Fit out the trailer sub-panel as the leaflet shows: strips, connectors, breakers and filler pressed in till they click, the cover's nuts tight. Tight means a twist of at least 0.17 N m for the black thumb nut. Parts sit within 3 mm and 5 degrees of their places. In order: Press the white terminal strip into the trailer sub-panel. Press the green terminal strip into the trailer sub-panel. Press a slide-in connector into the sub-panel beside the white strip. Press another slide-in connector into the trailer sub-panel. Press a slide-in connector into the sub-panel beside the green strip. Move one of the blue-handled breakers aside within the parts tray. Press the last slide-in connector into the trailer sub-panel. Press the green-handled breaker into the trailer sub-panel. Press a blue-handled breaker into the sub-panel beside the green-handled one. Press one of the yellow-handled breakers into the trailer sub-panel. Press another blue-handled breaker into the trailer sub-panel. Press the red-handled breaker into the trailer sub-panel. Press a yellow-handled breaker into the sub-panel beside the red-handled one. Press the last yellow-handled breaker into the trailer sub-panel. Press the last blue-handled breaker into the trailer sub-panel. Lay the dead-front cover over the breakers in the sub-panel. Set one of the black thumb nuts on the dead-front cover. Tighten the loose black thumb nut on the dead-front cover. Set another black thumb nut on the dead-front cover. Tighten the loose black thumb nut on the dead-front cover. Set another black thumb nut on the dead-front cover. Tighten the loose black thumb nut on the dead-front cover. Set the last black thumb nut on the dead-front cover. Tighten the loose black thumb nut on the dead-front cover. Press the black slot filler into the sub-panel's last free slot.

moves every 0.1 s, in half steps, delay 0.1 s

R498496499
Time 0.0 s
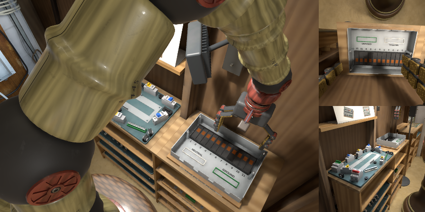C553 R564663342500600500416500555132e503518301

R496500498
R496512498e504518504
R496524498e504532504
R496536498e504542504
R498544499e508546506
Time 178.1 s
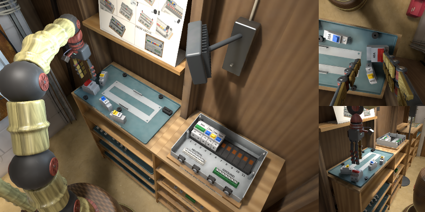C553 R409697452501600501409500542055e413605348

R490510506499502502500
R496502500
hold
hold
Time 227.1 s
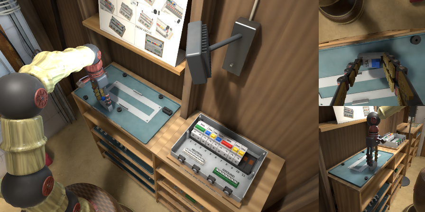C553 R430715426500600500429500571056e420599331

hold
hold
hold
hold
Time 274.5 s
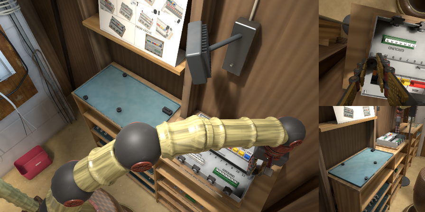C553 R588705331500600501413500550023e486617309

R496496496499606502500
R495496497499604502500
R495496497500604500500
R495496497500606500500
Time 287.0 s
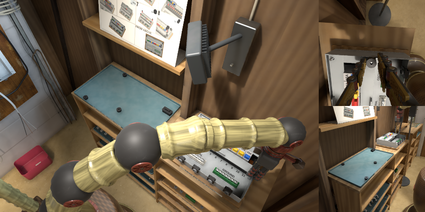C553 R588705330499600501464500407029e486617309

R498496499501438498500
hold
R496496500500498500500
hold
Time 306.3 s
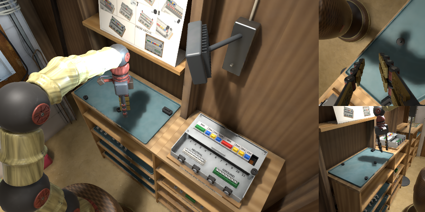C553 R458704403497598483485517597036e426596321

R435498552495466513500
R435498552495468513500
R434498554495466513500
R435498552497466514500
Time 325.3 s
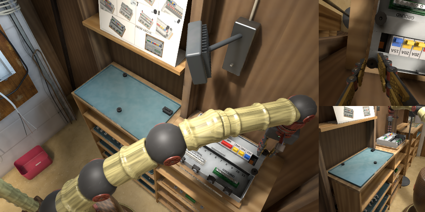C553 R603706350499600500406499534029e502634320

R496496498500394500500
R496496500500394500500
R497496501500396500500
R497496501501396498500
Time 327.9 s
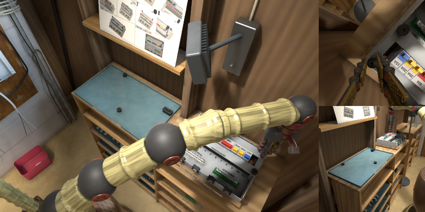C553 R603706350500600501400500500022e502634320

R496496498500606500500
R496496498500606500500
R496496498500606500500
R496496498500606500500
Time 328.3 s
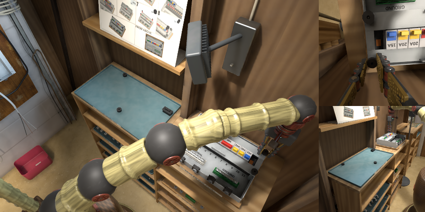C553 R603706350500600500438500578022e502634320

R496496498500606500500
R496496498500604500500
R496496498500604500500
R496496498500606500500
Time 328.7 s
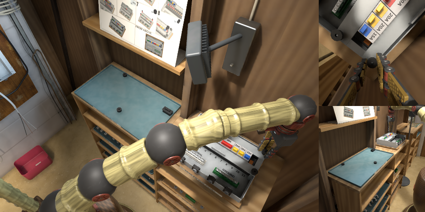C553 R603706350500600500502500600022e502634320

R496496498500606500500
R498496499500606500500
R498496499500606500500
R498496499501582498500
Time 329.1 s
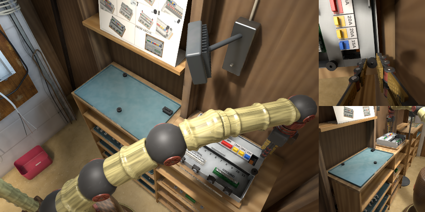C553 R603706350499600500579501561022e502635320

R498496499499540497500
hold
hold
R498496499500496500510
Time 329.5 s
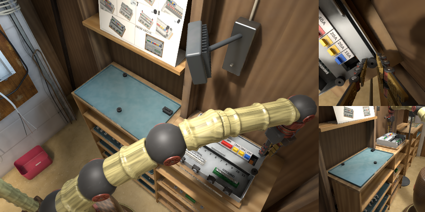C553 R603706350499600500593501537022e502635320

R498496499500488500507
R498496499500474500500
R498496499501456498500
R498496499501428498500
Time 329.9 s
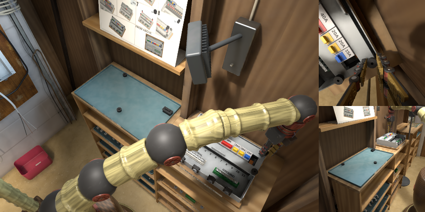C553 R603706350499600500587501549023e502635320

R496494498500404500500
R496496500498396499500
R496496500500394500500
R496496500500394500500
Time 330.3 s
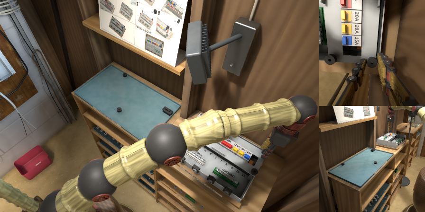C553 R603706350500600500545500590029e502634320

R498496499500394500500
R496496498500394500500
R496496500500396500500
R496496500500396500500
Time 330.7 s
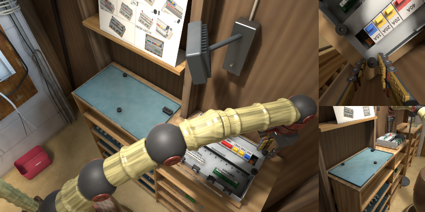C553 R603706350499600500467500594030e502635320

R496496498500394500500
R498496499500394500500
R498496499500394500500
R496496500500394500500
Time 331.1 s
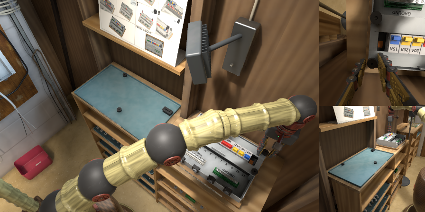C553 R603706350499600500406499534029e502635321

R496496500500394500500
R496496500501396498500
R496496498501396498500
R496496498500394500500
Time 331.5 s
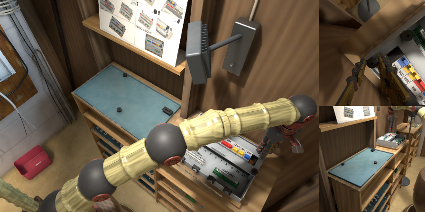C553 R603706350500600500410500457030e502634320

R498494499500394500500
R497496501500394500500
R496496500500402500500
R496496498500438500500
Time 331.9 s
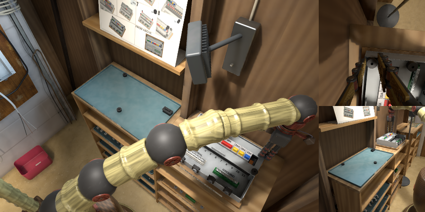C553 R603705350499600500459500409029e502635320

R496496498
hold
hold
hold
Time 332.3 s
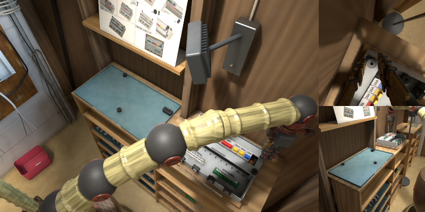C553 R603705350499600500485500401030e502635320

hold
hold
R494496499
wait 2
R498494499
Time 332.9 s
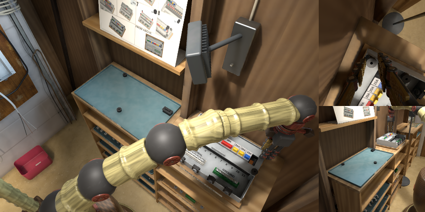C553 R603706350499600500485500401030e502634320

R498494499500500500489
R496496498500504500500
R496496498500510500500
R496496500500524500500
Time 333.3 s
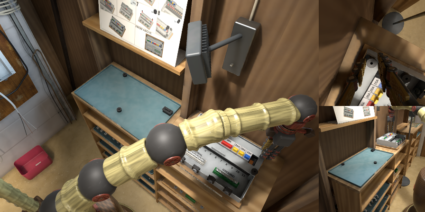C553 R603705350499600500482500402030e502635320

R496496500501542498500
R496498500501570498500
R497496496500594500500
R497496496499604502500
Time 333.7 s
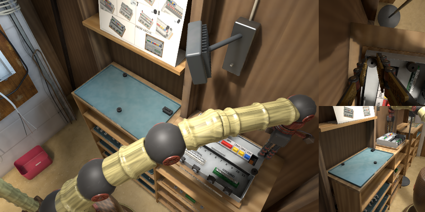C553 R603705350500600501445501416023e502634320

R497496496500606500493
R496496496500606500504
R496496496500606500500
R496496496499606502500
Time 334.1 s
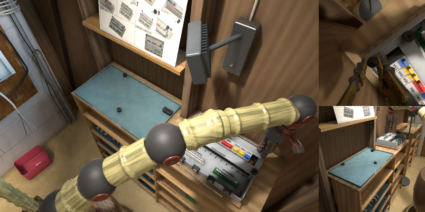C553 R603705350500600501401500490023e502634320

R495496497499606502500
R495496497498606499500
R493496496500606500500
R493496496499606502500
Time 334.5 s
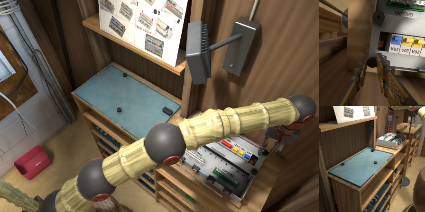C553 R603705350501600501423500564023e501634320

R495496497499608502500
R494496499499608502500
R494496499500606500500
R494496499500606500500
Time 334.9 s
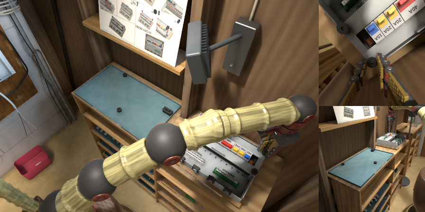C553 R603705350500600500492500600023e502634320

R494496499500606500500
R494496499500606500500
R496496500500606500500
R496496500500606500500
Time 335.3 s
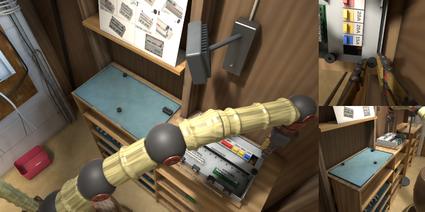C553 R603705350500600500566500576023e502634320

R496496500500598500500
R496496500500562500500
hold
hold
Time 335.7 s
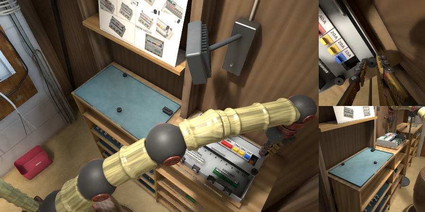C553 R603706350499600500593501537023e502634320

R496496500500500500500
hold
R496496500500500500510
R496496500500496500506
R496496500500490500500
R496496500500474500500
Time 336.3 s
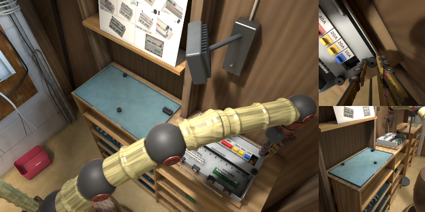C553 R603706350499600500592500540026e502634321

R498496499500456500500
R498496499500430500500
R496496498500408500500
R496496498500398500500
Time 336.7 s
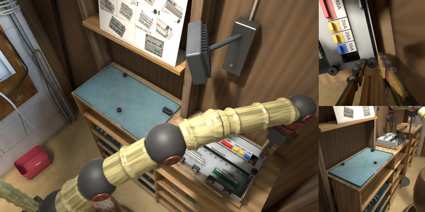C553 R603706350500600500568500573029e502635321

R496494498500394500500
R496496498500394500500
R496496498500394500500
R498496499500394500500
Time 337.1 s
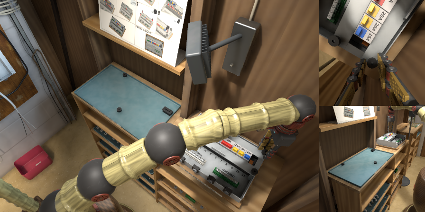C553 R603706350500600500486500599029e502634320

R498494499500394500500
R496496500500396500500
R496496500500396500500
R496496500500394500500
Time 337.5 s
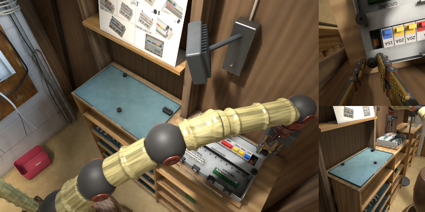C553 R603705350500600500420500560029e502634320

R498496499500394500500
R498496499500394500500
R496496498500394500500
R496496500500396500500
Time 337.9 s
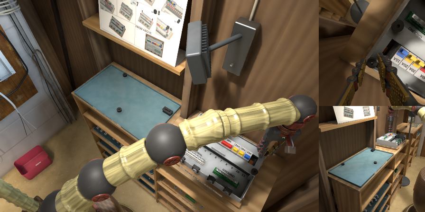C553 R603705350499600500401499484029e502634320

R496496500500396500500
R496496498500394500500
R496498498500394500500
R496496498500394500500
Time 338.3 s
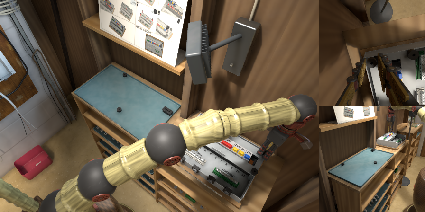C553 R603705350499600500442500419029e502635320

R496496500500402500500
R496496500501438498500
hold
R496494498500498500500
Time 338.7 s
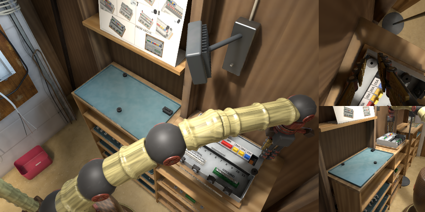C553 R603706350500600500485500401029e502634320

R498494499
hold
R496496500500500500489
R496496500500504500500
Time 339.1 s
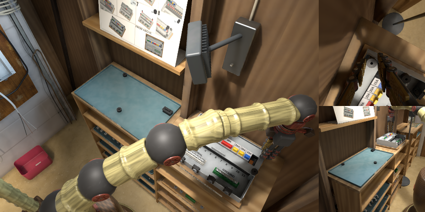C553 R603705350499600500485500401029e502635320

R496496498500510500500
R496496498500524500500
R496496498500544500500
R496496498501570498500
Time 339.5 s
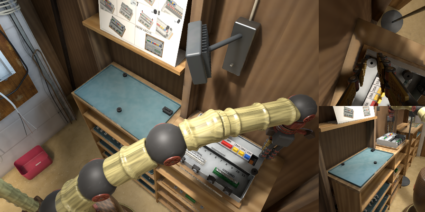C553 R603705350499600500467500406023e502635321

R497496496501592498500
R497496496500604500500
R497496496500606500494
R496496496500606500500
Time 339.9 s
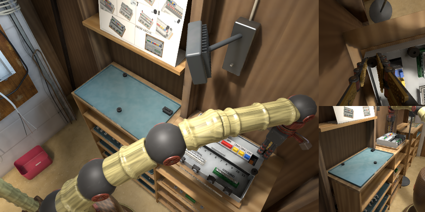C553 R603705350500600501417500444023e502634320

R496496496500606500500
R495496497500608500500
R495496497499608502500
R495496497499606502500
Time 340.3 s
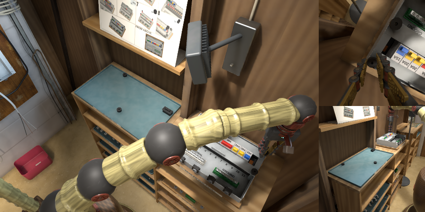C553 R603705350500600501402500520023e501634320

R495496497500606500500
R495496497500606500500
R495496497500606500500
R495496497499606502500
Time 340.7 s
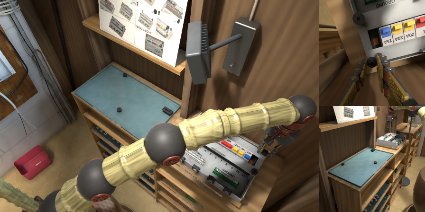C553 R603705350500600501445500584023e502634320

R494496499499606502500
R494496499500606500500
R494496499500606500500
R494496499500606500500
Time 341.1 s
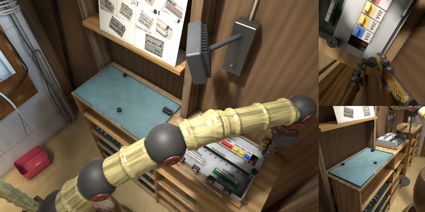C553 R603705350500600500531500595023e502634320

R494496499500606500500
R496496500500606500500
R496496500500598500500
R496496500500562500500
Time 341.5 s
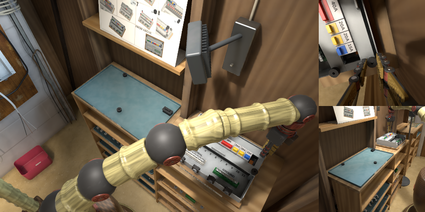C553 R603705350500600500585500553023e502634320

R496496500500522500500
hold
hold
R496496500500496500510
R496496500500490500507
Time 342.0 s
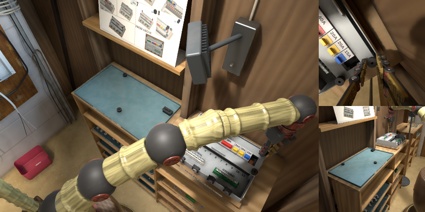C553 R603705350500600500593500537023e502634320

R496496500500476500500
R496496500500456500500
R496496498500430500500
R498496499500406500500
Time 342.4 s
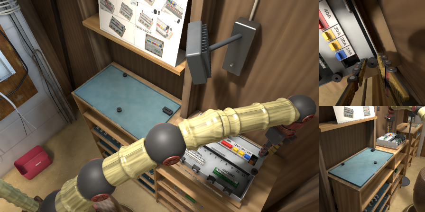C553 R603706350500600500584500554030e502634321

R498496499500396500500
R496496498500394500500
R496496498500394500500
R496494498500396500500
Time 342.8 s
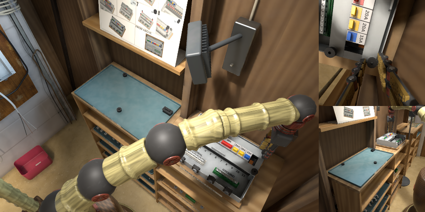C553 R603706350500600500516500599030e502634320

R498494499500396500500
R497496501500394500500
R496498500500394500500
R496498500500394500500
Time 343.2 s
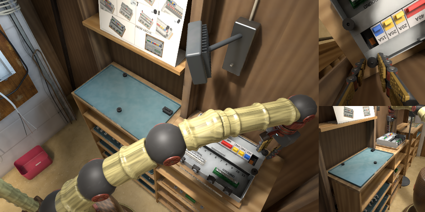C553 R603705350500600500441499581030e502634320

R496496498500394500500
R496494498500394500500
R496496498500396500500
R496496498500396500500
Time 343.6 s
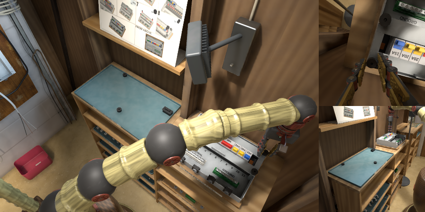C553 R603705350499600500403499524030e502634320

R496496498500394500500
R497496501501394498500
R496496500501394498500
R496496500500394500500
